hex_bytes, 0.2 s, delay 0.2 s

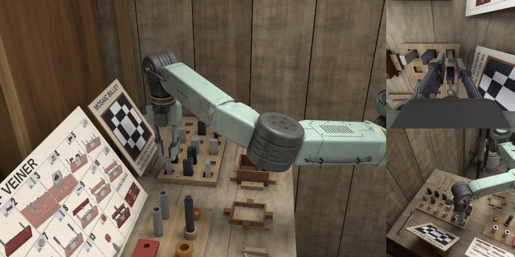R -95 583 945, 0 100 0, -98 0 19, 24. Base. Camera 675, -2 48 88, 100 4 0

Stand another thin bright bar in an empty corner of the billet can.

80180081F800800800D69800800800
